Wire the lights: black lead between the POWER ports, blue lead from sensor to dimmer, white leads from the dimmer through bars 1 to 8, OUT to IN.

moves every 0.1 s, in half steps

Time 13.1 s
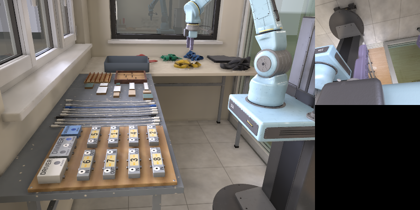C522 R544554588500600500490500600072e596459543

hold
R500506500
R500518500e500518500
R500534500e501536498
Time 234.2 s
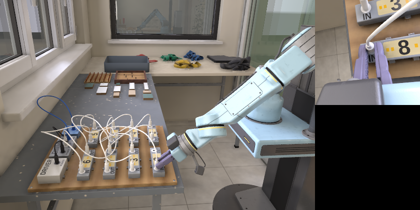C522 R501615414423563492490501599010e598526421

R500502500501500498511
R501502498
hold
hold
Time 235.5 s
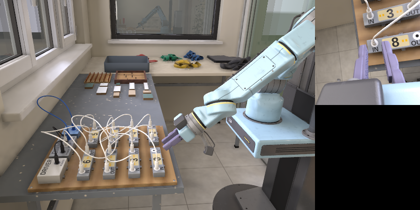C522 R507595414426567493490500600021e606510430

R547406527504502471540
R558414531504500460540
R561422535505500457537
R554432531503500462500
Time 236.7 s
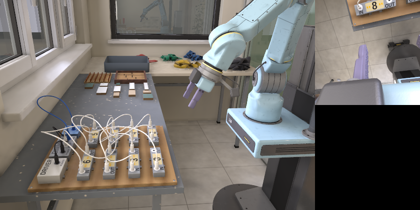C522 R525569424458591497491500600072e608483460

hold
hold
hold
hold
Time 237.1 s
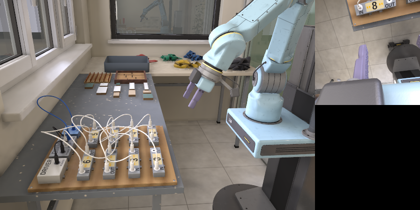C522 R525569424458591497491500600072e608483460

done
